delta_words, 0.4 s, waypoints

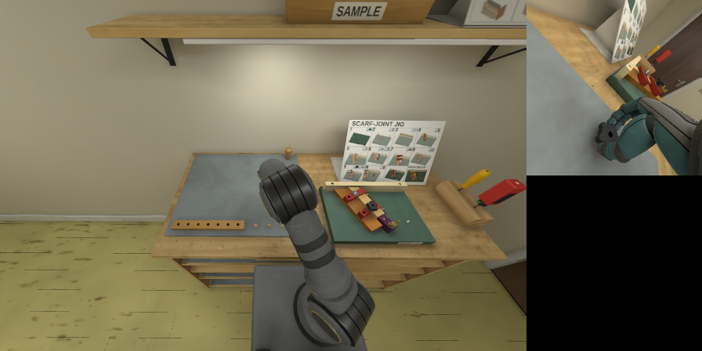R 125 651 435, 0 100 0, 100 0 0, 29, tips 13 19 104, 20 60 105, 5 61 105. Base. Head 0 49. Camera 1544, 0 75 66, 100 0 0

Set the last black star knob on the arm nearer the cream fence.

R up 60 ccw 1 tipleft 1 close 15t501510498i499494499m500495499 B500500500
